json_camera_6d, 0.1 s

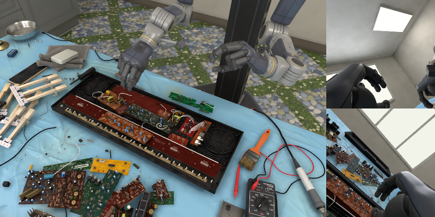R -105 -78 834, -33 84 44, -41 29 -86, 20, tips 15 29 124, 24 64 125, 6 64 125, -10 40 66, -21 39 60. L 148 -129 726, -94 31 15, 32 62 71, 24, tips 15 -27 124, 24 -66 126, 6 -66 125, -10 -40 66, -22 -39 60. Camera 693, 0 -69 -72
{"right": {"position": [-0.105, -0.078, 0.834], "rotation": [0.851, 0.464, -0.245, -0.409, 0.293, -0.864], "gripper": 0.020, "thumb": [0.015, 0.029, 0.124], "index": [0.024, 0.064, 0.125], "middle": [0.006, 0.064, 0.125], "ring": [-0.010, 0.040, 0.066], "little": [-0.021, 0.039, 0.060]}, "left": {"position": [0.148, -0.129, 0.726], "rotation": [-0.130, -0.717, 0.685, 0.319, 0.624, 0.714], "gripper": 0.024, "thumb": [0.015, -0.027, 0.124], "index": [0.024, -0.066, 0.126], "middle": [0.006, -0.066, 0.125], "ring": [-0.010, -0.040, 0.066], "little": [-0.022, -0.039, 0.060]}}

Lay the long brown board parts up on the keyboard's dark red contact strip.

{"done": true}
